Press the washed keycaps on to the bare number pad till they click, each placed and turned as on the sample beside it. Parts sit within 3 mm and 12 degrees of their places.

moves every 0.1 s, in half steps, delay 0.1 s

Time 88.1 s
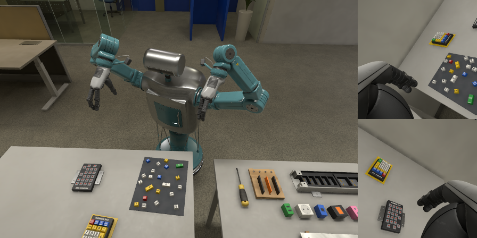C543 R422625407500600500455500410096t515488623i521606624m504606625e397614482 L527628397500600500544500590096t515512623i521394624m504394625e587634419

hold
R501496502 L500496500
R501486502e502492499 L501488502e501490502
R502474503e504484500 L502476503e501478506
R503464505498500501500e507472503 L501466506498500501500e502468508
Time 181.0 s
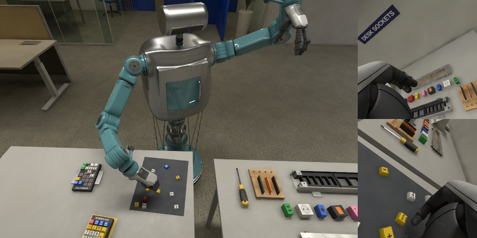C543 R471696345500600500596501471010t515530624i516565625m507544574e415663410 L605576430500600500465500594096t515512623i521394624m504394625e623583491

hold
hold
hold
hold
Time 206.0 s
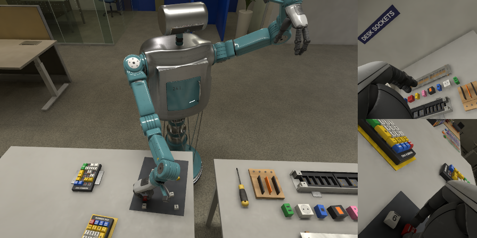C543 R463703338499600500400499505004t515533625i515560626m506544574e466661406 L605576431500600500465500594096t515512623i521394624m504394625e623583491

R500498500m500500497
R500486500t501513496i502488496m500500497
R497472499500498500500m500500497
R488466496500484500500m500500497
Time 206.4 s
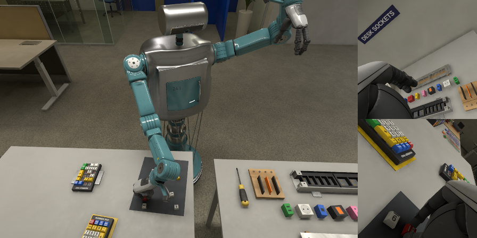C543 R463702338499600500400499505002t515535624i516560626m506544570e466661406 L605576431500600500465500594096t515512623i521394624m504394625e623583491

R474468492500468500500
R464476491500456500500t502513496m500500497
R459484490500448500500
R452488490500438500500m500500497
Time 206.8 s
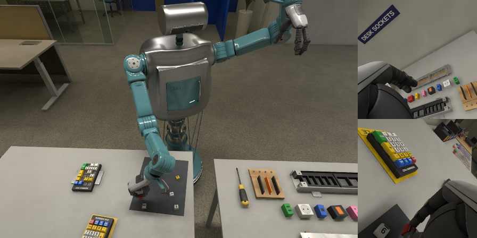C543 R459696337500600500401499484002t515535624i516560626m507544567e461666408 L605576431500600500465500594096t515512623i521394624m504394625e623583491

R447488490502432499500
R441490491502426499500m500501498e409532527
R438490494500422500500e399526531
R436490499500416500500
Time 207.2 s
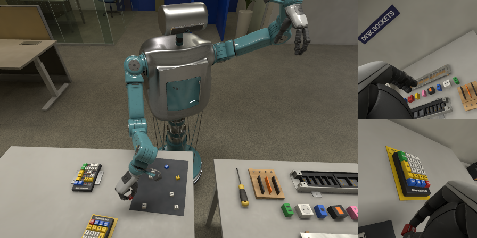C543 R448693335500600500420500439002t515535624i516560626m507544564e445673414 L605576431499600500465500594096t515512623i521394624m504394625e623583491

R437492501500412500500
R435494505500410500500
R434496507500410500500
R434496515502408499500
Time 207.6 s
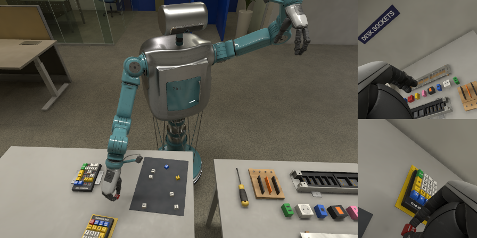C543 R434691335499600500472500404003t515535624i516560626m507545564e423676421 L605576431499600500465500594096t515512623i521394624m504394625e623583491

R436498518502408499500
R438498521501410497500
R439500523501412497500
R444500527500414500500
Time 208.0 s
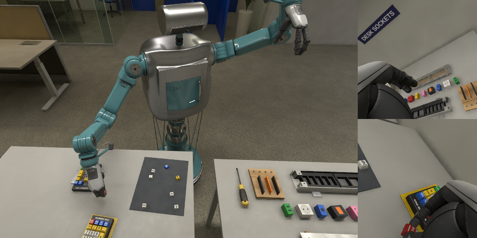C543 R420691339499600500538501407003t515535624i516560626m507545564e403669426 L605576431500600500465500594096t515512623i521394624m504394625e623583491

R448502530500418500500e468458482
R450504530502422499500e480458475
R455504530502428499500e485458472
R459504529500434500500
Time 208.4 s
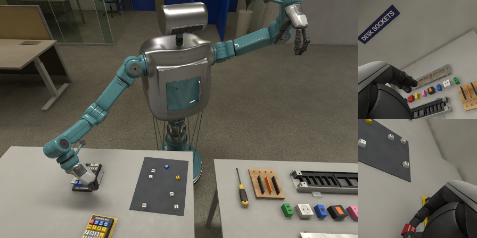C543 R409691345500600500584500445003t515535624i516560626m507545564e396659423 L605576431500600500465500594096t515512623i521394624m504394625e623583491

R464506529500440500500
R469510526500450500500
R476510522501460502500
R487508513501476502500
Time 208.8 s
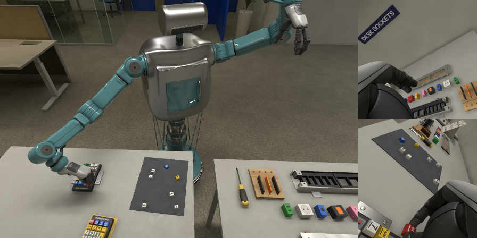C543 R401693351500600500599500486003t515535624i516560626m507545564e394652418 L605576431500600500465500594096t515512623i521394624m504394625e623583491

hold
R498500501
hold
R500500500t503513496m500500499
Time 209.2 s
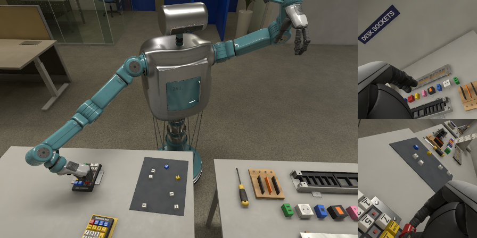C543 R399693353500600500600500497003t515535624i516560626m507545564e394650416 L605576431500600500465500594096t515512623i521394624m504394625e623583491

hold
R500506500500504500500t503518493i502482493
R500516500500508500500t503521492i503480492
R500520500500508500500t503521492i504479492
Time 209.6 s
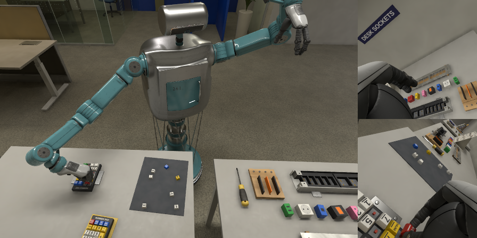C543 R399695353500600500600500494002t516536624i516560626m507545563e394651417 L605576431500600500465500594096t515512623i521394624m504394625e623583491

R500518500t502521492
R500514500i503479491
R500512500
R500516500
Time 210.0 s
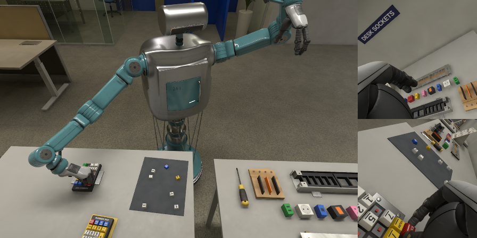C543 R399698352500600500600500492001t515536624i520559626m507545563e394652417 L605576431500600500465500594096t515512623i521394624m504394625e623583491

R501522502
R499528503t506521492i499479491
R499534503
R501536502t503521492
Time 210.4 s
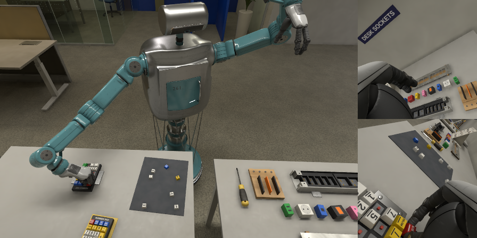C543 R399699352500600499600500492002t515535624i519559626m507545563e395652417 L605576431499600500465500594096t515512623i521394624m504394625e623583491

hold
hold
hold
R500516500
R500500500t502516495i501484494
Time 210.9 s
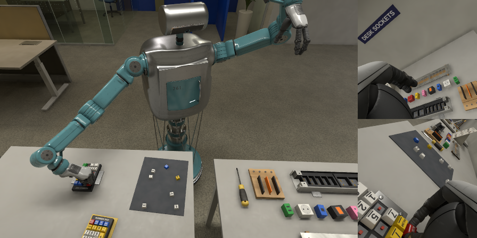C543 R399699353500600499600500492002t513535624i518559625m507545563e395652417 L605576431499600500465500594096t515512623i521394624m504394625e623583491

R500494500t501506498i500495498
R500490500t501500500i500501500
R499476498t501499500i501501500
R505462497t501498500i501502500
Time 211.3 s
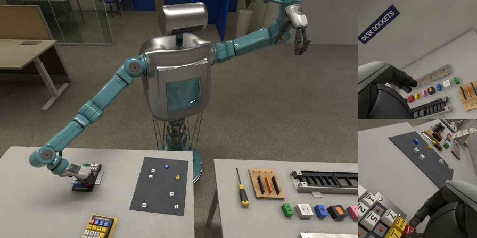C543 R399698353500600500600501492003t513534624i517560625m507545563e394652418 L605576431500600500465500594096t515512623i521394624m504394625e623583491

R529468490500498500500t500495500i499505500m500499502
R555478478t501496500m500499506
R581488467500496500500t501497500i498503500
R600492460500494500500m500500506
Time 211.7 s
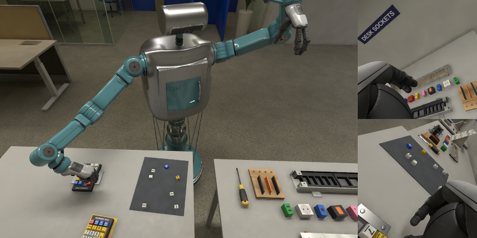C543 R409691348499600500600501494010t514530624i516564625m507544567e397652414 L604576431500600500465500594096t515512623i521394624m504394625e623583491

R616498453500494500500m500500502
R626502449499494498500m500500502
R629508450499494498500m500500502
R626514449500494500500
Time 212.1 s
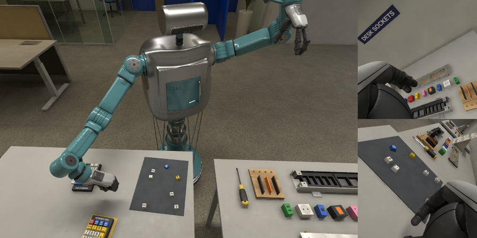C543 R432691339500600500600500498010t515529624i516565625m507544570e408653406 L605576431500600500465500594096t515512623i521394624m504394625e623583491

R616518453m500500502
R608520458497496499500m499500502
R589524465497496499500
R566524474499496498500m500500502
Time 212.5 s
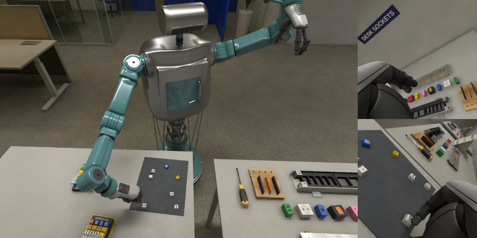C543 R456695330499600500600501501010t515529624i516565625m506544573e426649396 L605576431500600500465500594096t515512623i521394624m504394625e623583491

R536516485500498500500
hold
R500500500
hold
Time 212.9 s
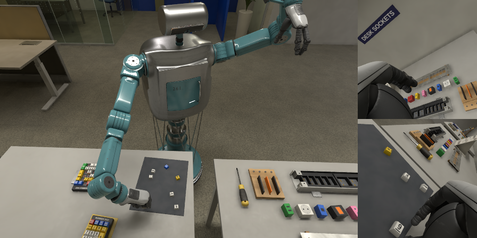C543 R463698327499600500600501503010t515529624i516565625m506544574e435644392 L605576431500600500465500594096t515512623i521394624m504394625e623583491

R500500500
hold
R501502502
R505508511
R507514519500498500500
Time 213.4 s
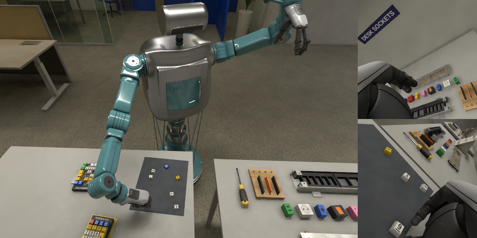C543 R463698327499600500600501503010t515529624i516565625m506544574e434644392 L605576431500600500465500594096t515512623i521394624m504394625e623583491

R505520516
R501520506
R501518502
R500514500t501502500i500498500
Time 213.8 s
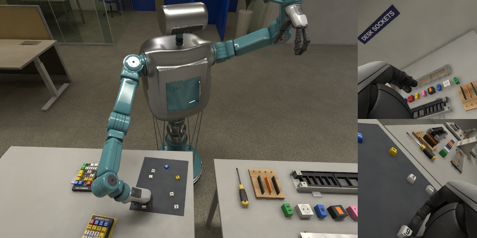C543 R464702330499600500600501503010t515529624i516565625m506544574e433650395 L605576431500600500465500594096t515512623i521394624m504394625e623583491

R500508500t501504500i500495500
Rt500504500
Rt500503500i500495500
Rt500499500i500498500
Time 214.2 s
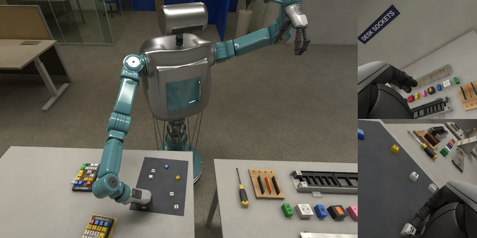C543 R464703330499600500600501503005t515532624i516561626m506544574e434649395 L605576431500600500465500594096t515512623i521394624m504394625e623583491

Rt500503499i500495498m500500499
Rt501508498i502492497m500500497
Rt501512496i502490496
R500498500m500500497
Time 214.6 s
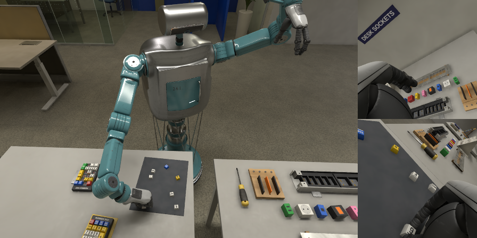C543 R464703330499600500600501503004t515533624i516558625m507544573e434649395 L605576431500600500465500594096t515512623i521394624m504394625e623583491

R500486500t501511497m500500497
R496472500500502500500i501490497m500500497
R476462510500516500500m500500497
R450462521500532500500m500500497
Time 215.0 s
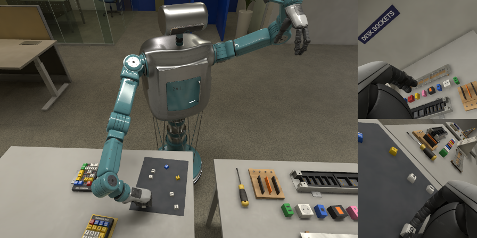C543 R463699330499600500600501502003t515534624i516559625m507544569e430652397 L605576430500600500465500594096t515512623i521394624m504394625e623583491

R425468534500548500500
R407476543501558497500m500500497
R391482548499568498500
R383484550500574500500m500500497
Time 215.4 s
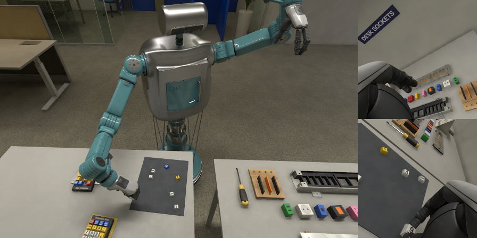C543 R446693338500600500594500465003t515534624i516559625m507544566e410663413 L605576431499600500465500594096t515512623i521394624m504394625e623583491

R376486554500580500500e428532605
R373492556502582499500e447530605
R374498555502580499500e464528599
R378502553500578500500e480526587
